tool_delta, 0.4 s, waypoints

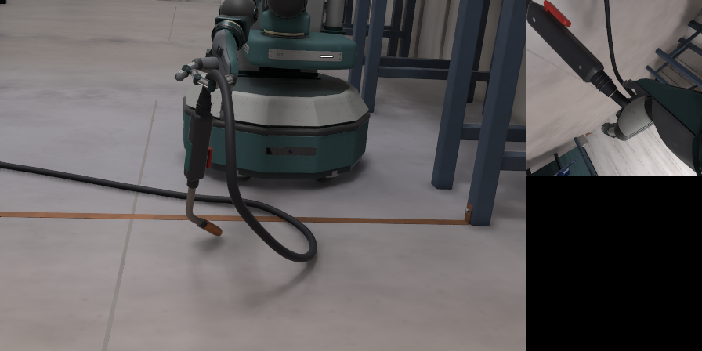R -121 258 1201, -74 22 -64, 66 47 -59, 46, tips 14 27 124, 25 138 104, 5 36 99. Base. Camera 652, 2 33 94, 100 -6 0

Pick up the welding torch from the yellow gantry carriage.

R497501497499501501499t500501500i500501499m500498497 B491500500
